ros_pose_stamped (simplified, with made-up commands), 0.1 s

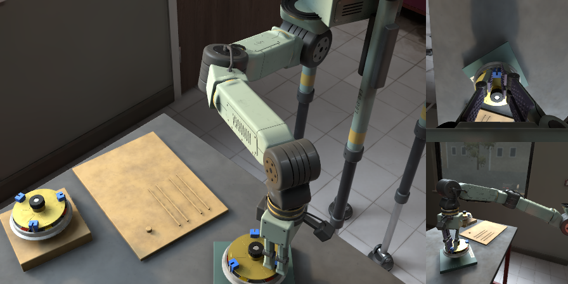R 555 532 923, 0 0 -100, 79 62 0, 16. Base. Camera 889 1048 1780, -27 -68 -68, -93 37 0
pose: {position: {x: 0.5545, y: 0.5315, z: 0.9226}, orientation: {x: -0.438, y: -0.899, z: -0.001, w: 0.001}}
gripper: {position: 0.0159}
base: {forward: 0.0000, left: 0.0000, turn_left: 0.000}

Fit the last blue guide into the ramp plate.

pose: {position: {x: 0.5545, y: 0.5315, z: 0.9156}, orientation: {x: -0.438, y: -0.899, z: 0.004, w: 0.001}}
gripper: {position: 0.0003}
